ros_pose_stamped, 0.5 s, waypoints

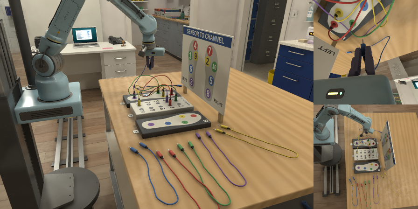R 537 -77 174, 4 9 -100, -91 42 0, 10. Base. Camera 205 -1212 480, 28 87 -41, 95 -31 0
pose: {position: {x: 0.5372, y: -0.0767, z: 0.1737}, orientation: {x: -0.536, y: 0.843, z: 0.026, w: 0.041}}
gripper: {position: 0.0102}
base: {forward: 0.0000, left: 0.0000, turn_left: 0.000}

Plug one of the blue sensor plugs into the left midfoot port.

pose: {position: {x: 0.5005, y: -0.1201, z: 0.1184}, orientation: {x: -0.486, y: 0.842, z: 0.119, w: 0.200}}
gripper: {position: 0.0000}
